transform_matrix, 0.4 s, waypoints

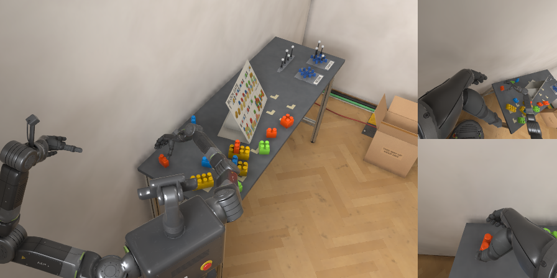R 631 -274 95, -8 60 -80, 99 13 1, 80, tips 15 -1 124, 21 94 126, 4 94 126, -12 95 122, -28 95 107. L 375 162 637, 0 -82 -58, -93 -21 30, 96, tips 15 12 123, 21 -106 124, 4 -106 125, -13 -107 122, -28 -104 102. Base. Camera -576 259 1540, 57 -39 -72, -56 -83 0
right matrix: -0.109 0.991 -0.076 0.631 0.792 0.133 0.596 -0.274 0.601 0.005 -0.799 0.095; gripper: 0.080; thumb: 0.015 -0.001 0.124; index: 0.021 0.094 0.126; middle: 0.004 0.094 0.126; ring: -0.012 0.095 0.122; little: -0.028 0.095 0.107
left matrix: 0.370 -0.929 -0.002 0.375 -0.539 -0.213 -0.815 0.162 0.757 0.303 -0.579 0.637; gripper: 0.096; thumb: 0.015 0.012 0.123; index: 0.021 -0.106 0.124; middle: 0.004 -0.106 0.125; ring: -0.013 -0.107 0.122; little: -0.028 -0.104 0.102
base: 0.000 0.000 0.000

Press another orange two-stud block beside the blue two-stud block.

right matrix: -0.107 0.992 -0.072 0.630 0.792 0.129 0.597 -0.275 0.601 0.007 -0.799 0.092; little: -0.028 0.096 0.107
left matrix: 0.369 -0.929 -0.002 0.374 -0.539 -0.213 -0.815 0.161 0.757 0.302 -0.579 0.637
